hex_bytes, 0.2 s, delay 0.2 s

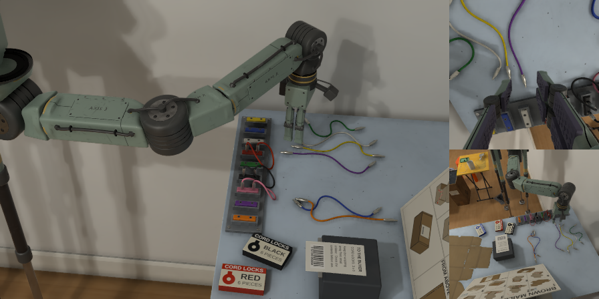R 176 933 1194, -1 100 0, -36 0 -93, 36. Base. Camera 1015, 0 64 77, 100 0 0

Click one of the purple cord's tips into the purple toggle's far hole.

7EC7DC96380380E60EE02800800800
